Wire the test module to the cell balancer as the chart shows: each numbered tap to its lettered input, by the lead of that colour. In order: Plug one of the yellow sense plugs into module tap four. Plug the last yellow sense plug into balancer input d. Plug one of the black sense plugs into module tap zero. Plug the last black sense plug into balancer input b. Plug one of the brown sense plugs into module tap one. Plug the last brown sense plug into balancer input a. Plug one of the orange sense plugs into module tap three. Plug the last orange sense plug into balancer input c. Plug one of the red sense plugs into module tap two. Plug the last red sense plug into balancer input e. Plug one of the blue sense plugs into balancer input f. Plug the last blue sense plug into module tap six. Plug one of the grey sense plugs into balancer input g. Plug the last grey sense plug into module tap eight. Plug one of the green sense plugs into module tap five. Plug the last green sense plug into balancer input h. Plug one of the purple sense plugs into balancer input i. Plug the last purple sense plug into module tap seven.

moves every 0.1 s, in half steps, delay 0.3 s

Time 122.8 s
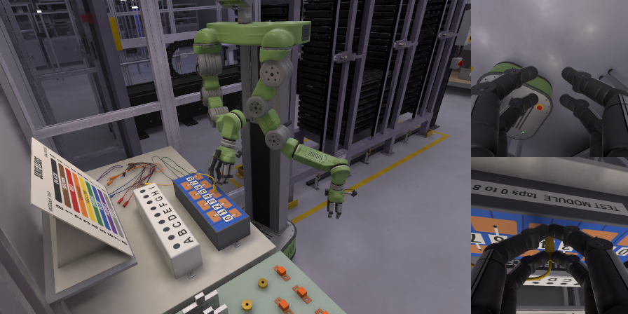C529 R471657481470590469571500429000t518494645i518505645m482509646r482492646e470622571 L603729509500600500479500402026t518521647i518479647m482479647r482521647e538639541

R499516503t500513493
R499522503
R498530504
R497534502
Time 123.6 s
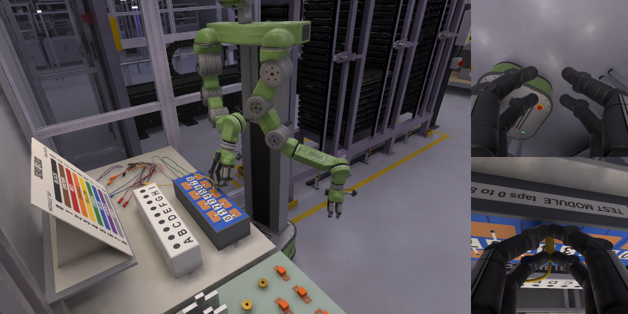C529 R471660480469590468570499429000t518494645i518505645m482509646r482492646e470624571 L603729509500600500479500402026t518521647i518479647m482479647r482521647e538639541

Rt500504498
R498518501t500501499i500498499m500496499r500505499
R498510501t500495500i500505500m500502500r500498500
R499504503t500492501i500510501m500507501r500493501
R499498503t500496501i500506501m500503501r500496501
R499486506t500494501i500508501m500507502r500492502
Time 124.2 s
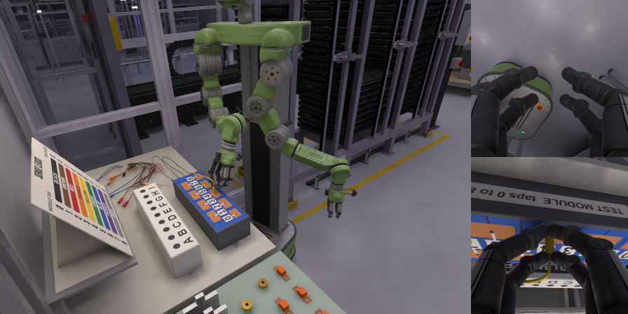C529 R471660480469590468570499429000t518493646i518505646m482509645r482491646e470624571 L603729509500600500479500402026t518521647i518479647m482479647r482521647e538639541

R496470512m500504501r500495501
R489450530498504497500t500497500r500497500
R479432544495506496500
R459422553493510493500
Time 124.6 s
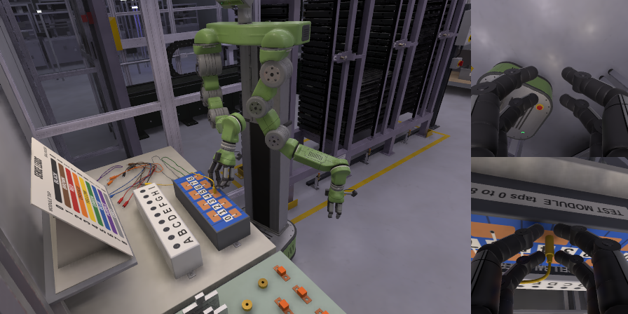C529 R471660480470590470571500429011t518486647i518513647m482514647r482486647e470623571 L603729508500600500479500402026t518521647i518479647m482479647r482521647e538639541

R438420558490514492500
R417432555488518489500
R400452549486520490500
R386474540486520490500e471516542 Le500498500
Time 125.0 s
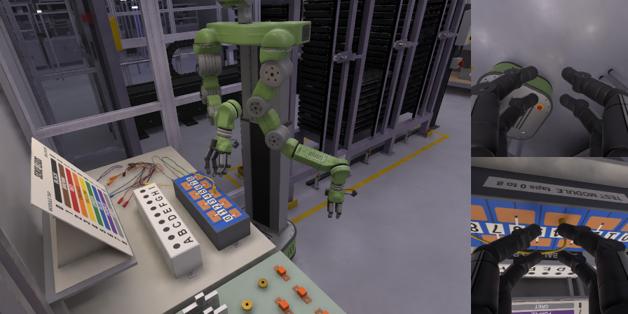C529 R465645489472590467567494426018t518483647i518517647m482517647r482483647e466620580 L603729508500600500479500402026t518521647i518479647m482479647r482521647e538639541

R382492533484520491500
R378500528484520491500
R377500526482522491500
R377500526483522493500
